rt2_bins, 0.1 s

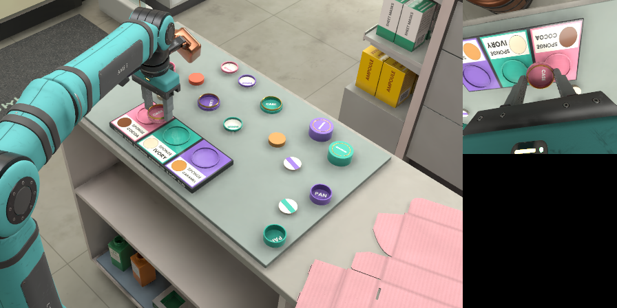R 571 193 74, 0 -1 -100, 0 100 -1, 54. Base. Camera -144 -603 1014, 55 44 -72, 64 -77 2

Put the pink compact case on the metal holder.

0 128 132 125 128 128 128 134 128 128 128
